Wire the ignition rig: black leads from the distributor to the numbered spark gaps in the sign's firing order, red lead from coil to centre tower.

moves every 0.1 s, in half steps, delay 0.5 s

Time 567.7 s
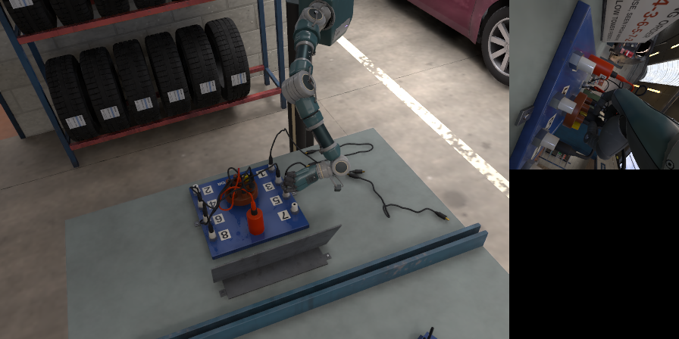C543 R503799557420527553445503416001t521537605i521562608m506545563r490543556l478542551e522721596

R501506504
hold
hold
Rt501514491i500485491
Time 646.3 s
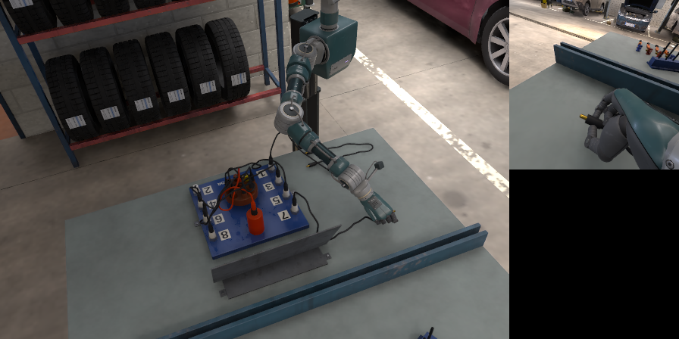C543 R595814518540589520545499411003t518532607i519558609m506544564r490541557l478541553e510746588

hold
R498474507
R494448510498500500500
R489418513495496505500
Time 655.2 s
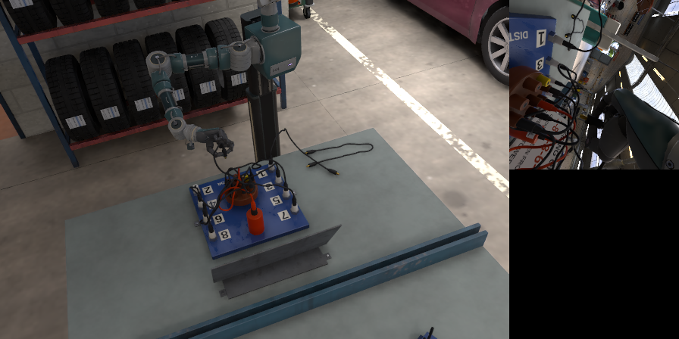C543 R449770566550522416586493550003t517533607i520558609m506545562r490543556l478542551e382727664

R507500496
Ri497490494
hold
hold
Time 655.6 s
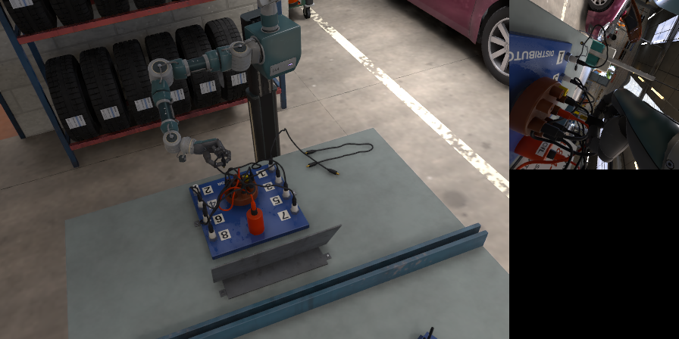C543 R449780563564529428575498566003t517533606i519557609m506545562r490543556l478542551e385730652

R502498501
R502504501498500499500
R500514502497500497500
R498530500495500495500
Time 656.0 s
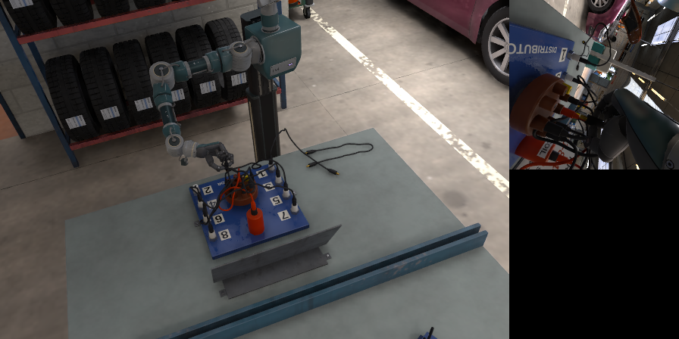C543 R451781561564529429575498566003t517533607i519558609m506545562r490543556l478542551e386731650

R496544501494500491500
R499544502494502493500
R500534502495502495500
R500520502
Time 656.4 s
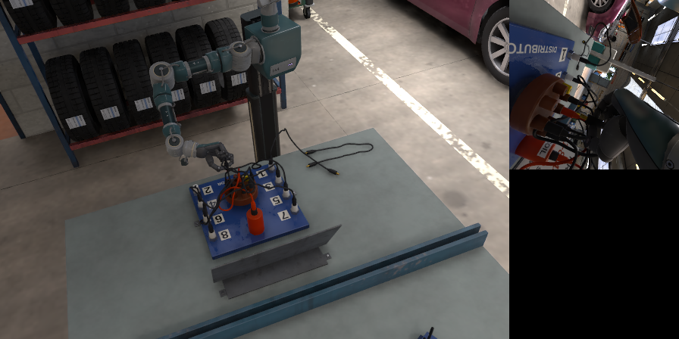C543 R451781560564529429575498566004t518533607i519558609m506545562r490543556l478542551e386731649

R501514504
R501510504
R501510504
R501508504
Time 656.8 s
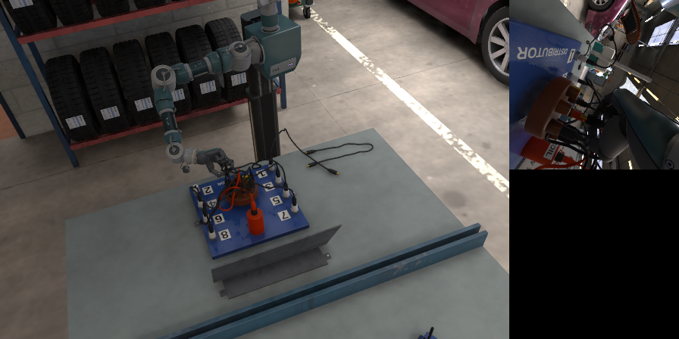C543 R451789560565523428575497566004t518533607i519558609m506545562r490543556l478542551e388733646

hold
hold
Rt501508495i502488493
R500500502t501509494i502486492
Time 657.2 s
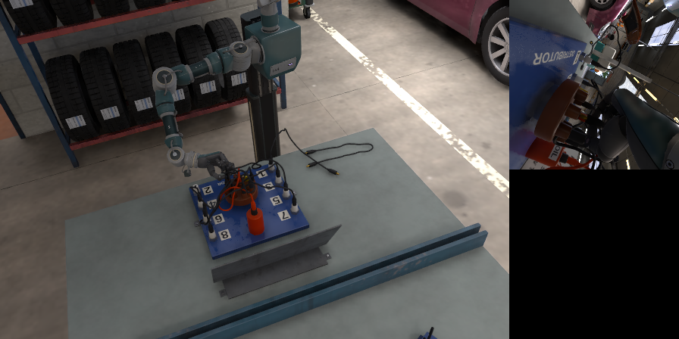C543 R451792560565522427575497566004t518533607i519558609m506545562r490543556l478542551e389734644

R500502502t502512493i503484490
R500504502t502514492i503482489
R498510500500500500500t502515491i502481487
R493514498
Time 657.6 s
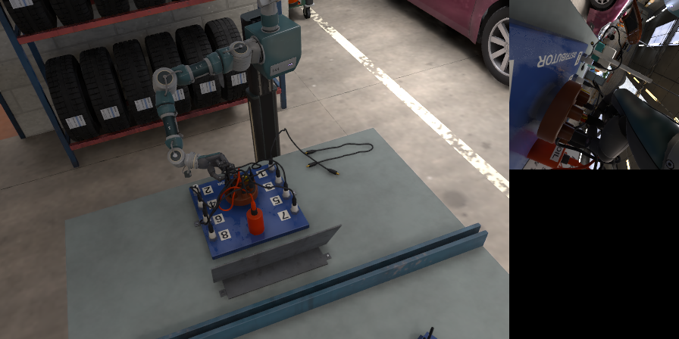C543 R451793560565522427575497566004t517533607i519558609m506545562r490543556l478542551e389734644

R493518496i504481488
R491522496i504482489
R493522498
R494524500
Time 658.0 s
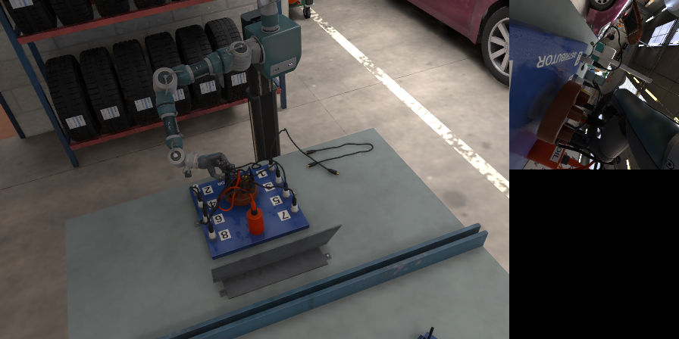C543 R451794560565522427575497566003t517533606i520558609m506545562r490543556l478542551e389734643

R498524500
R498522499i504480487
R495520497
hold
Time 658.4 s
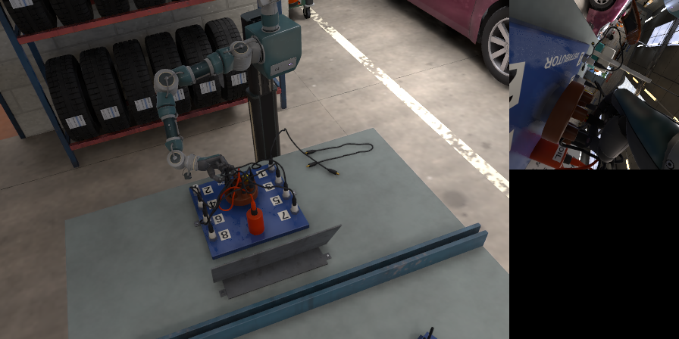C543 R450795559565521427575496566002t517534606i518558609m506545562r490543556l478542551e390735641

hold
R494514500
hold
hold
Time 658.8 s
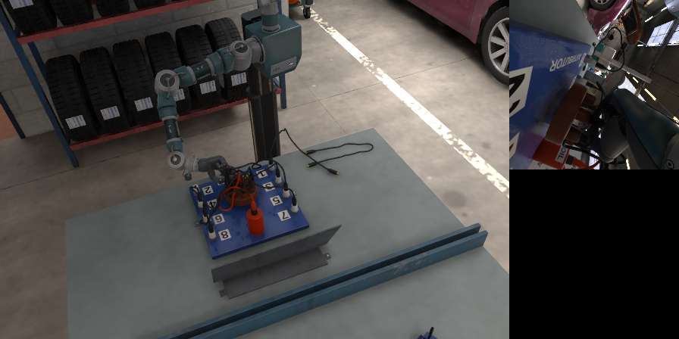C543 R450797560565521427575496566002t516535605i518559609m506545562r490543556l478542551e391736641

R499506502
R501498506
R503496505
R503496505
hold
R501498506
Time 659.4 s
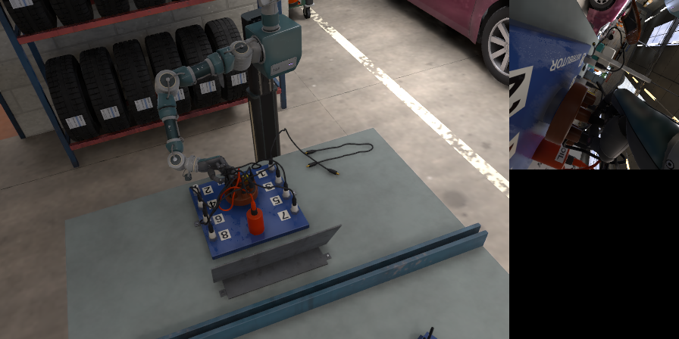C543 R450797560565521427575496566002t516535604i518559609m506545562r490543556l478542551e391736640

hold
Rt501510495i503484490
hold
Rt501513493i503481488
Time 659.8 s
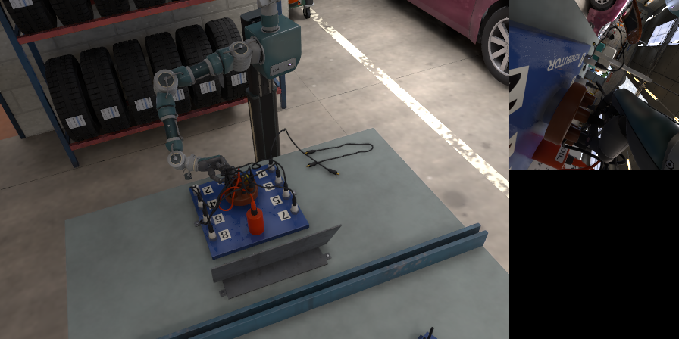C543 R450796560565522427575497566002t517535605i519558609m506545562r490543556l478542551e390735642

R501500504t501515492i504481488
Rt501508496i502490494
Rt501500500i499500500
Rt500499500i499501500
Rt500498501i500501500
Rt500497500i500501499
Rt501497500i500502499
Rt500493500i499509498m500499504r500498504l501499503
Rt500491502i499507499m500499506r500499504l500499503
Rt500495500i500504499r500498507l501498506
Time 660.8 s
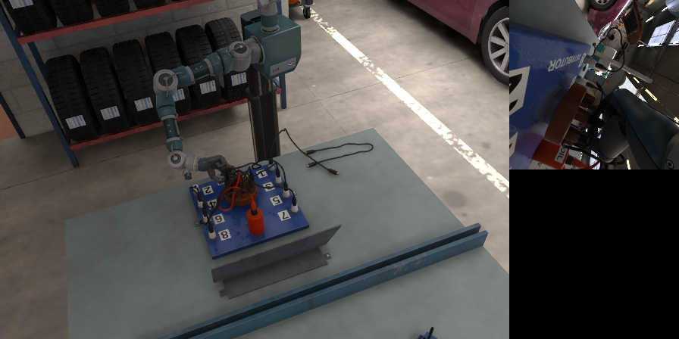C543 R450797560565522427575497566005t517533606i518560610m506545562r490543556l478542551e390735642

Rt500501500m500500506r500500504l500499504
Rm500500506r500500504l500500503
Rm500500502r500500502l500500502
Rm500500503r500500502
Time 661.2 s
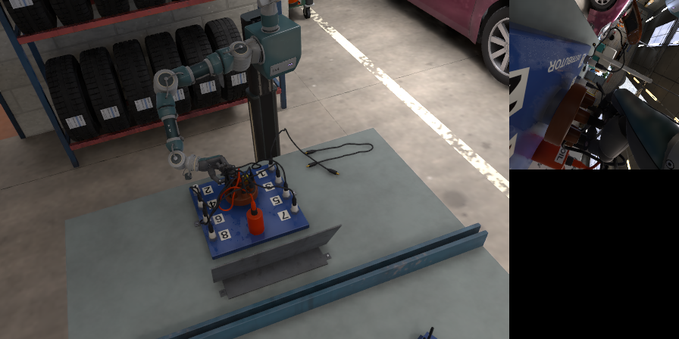C543 R451797560565522427575497566012t517527606i517565608m506544564r490542557l478541552e390735642

Rm500500504r500500502
Rr500500502l501500501
Rm500501505r500499501
Rr500499501
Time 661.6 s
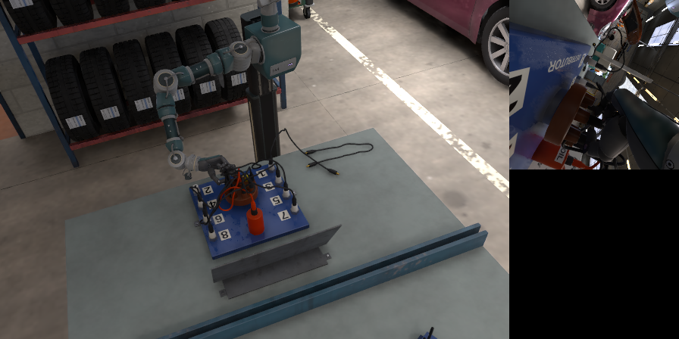C543 R450797560565522427575497566014t517526606i518567608m506543571r490541563l478540557e390735642

R503496503m500501504l500499501
R497488519m500501504
R491478537500498500500
R497464552497488505500m500501500
R510454555494476508500m500500498
R525450549492466510500
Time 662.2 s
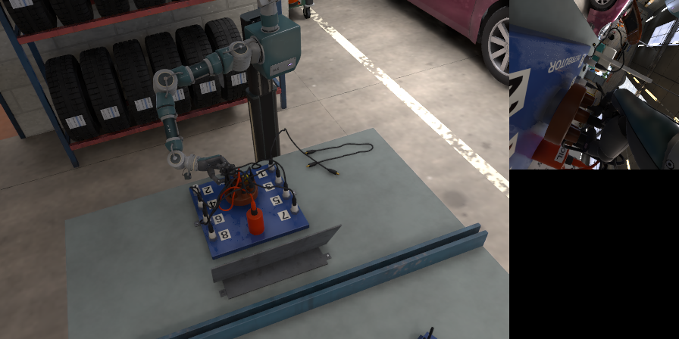C543 R450796560565522427575497566013t517527606i518567608m506543573r490541566l479540559e390735642

R535454539491462513500m500499498
R541458531489462513500
R544462526487462514500
R543466522487462514500
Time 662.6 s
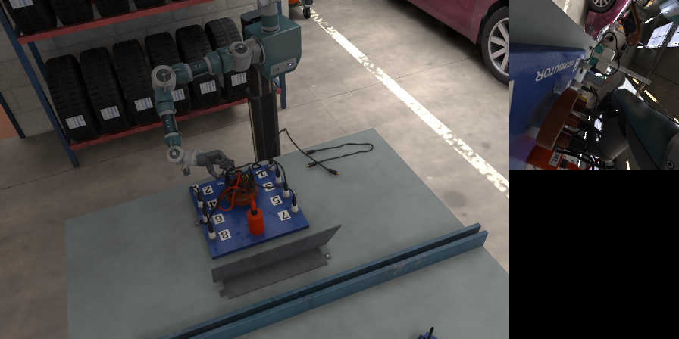C543 R449793566567522429573498568014t517527606i518567608m506544577r490540566l478539559e387732647

R542470520485462514500
R541474516485464514500
R543476516483464515500
R543478514483466515500
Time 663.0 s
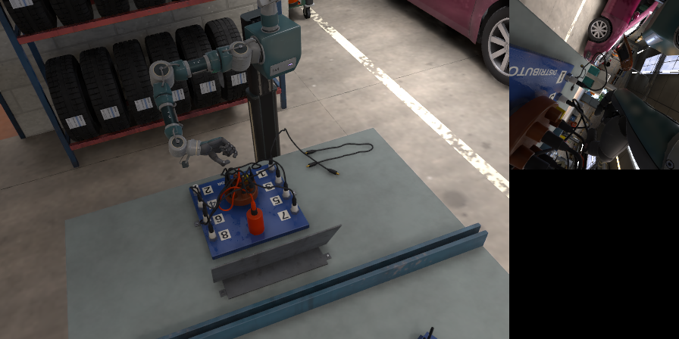C543 R456784575580524445555509583014t517527606i518567608m506543574r490540566l478539560e386730650

R540480512481466513500
R540482510481466513500
R539486509479466514500
R539488509479466514500
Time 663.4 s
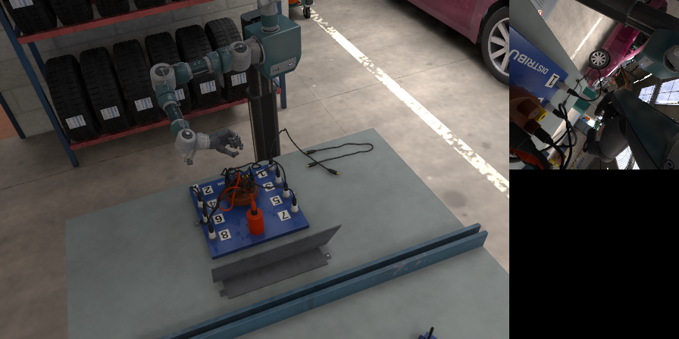C543 R464778580589528464530522593013t517527606i518567608m506543574r490540566l478539560e388732646

R539488509477468514500
R539488509476468512500
R539490507474468513500e526500464
R537492507474470513500e527498466
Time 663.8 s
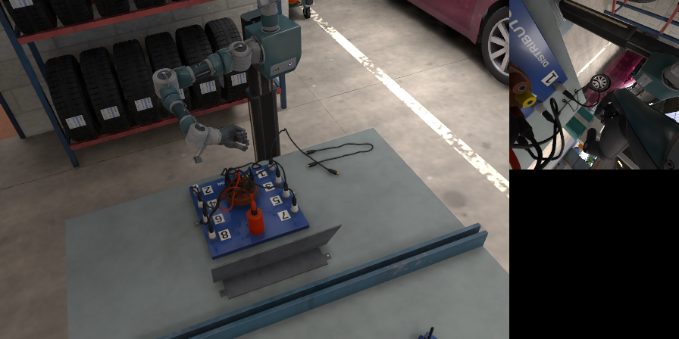C543 R473774582592534482505535593013t517527606i518567608m506543574r490540566l478539560e392734639

R539492507474470513500e528496466
R539494507474470513500
R540496504472470513500
R539498507472472511500
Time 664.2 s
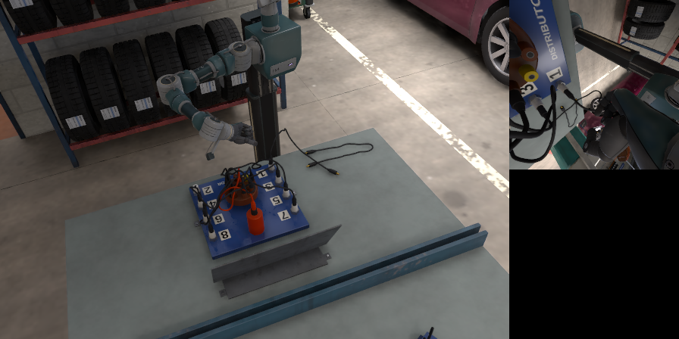C543 R480772584591541497480549585013t517527606i518567608m506543574r490540566l478539560e397736631

R539496507472472511500
R538496505472472511500
R540498504472472511500
R542500504470472512500
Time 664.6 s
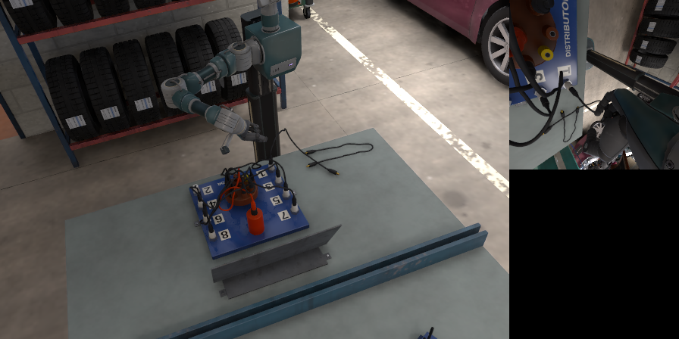C543 R488771585586550508459560569013t517527606i518567608m506543574r490540566l478539560e403735624

R542502504469472510500
R542504504469472510500
R542504504469474510500
R542504504470474512500
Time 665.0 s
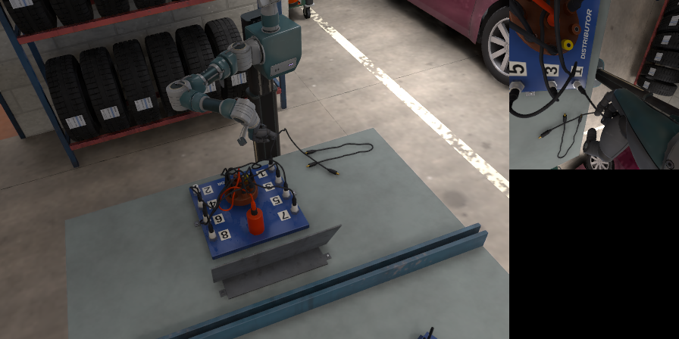C543 R495772586579559514442567546013t517527606i518567608m506543574r490540566l478539560e410735619

R544506503470474512500
R547508505470474512500
R549510504469474510500
R549512504468474510500
